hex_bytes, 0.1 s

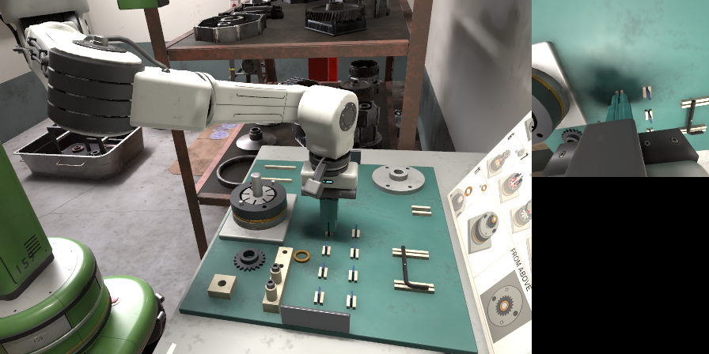R 82 466 588, 0 100 0, 97 0 -24, 2. Base. Camera 507, -4 52 85, 100 8 0

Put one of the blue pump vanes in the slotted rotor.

8008037F3800800800FFF800800800
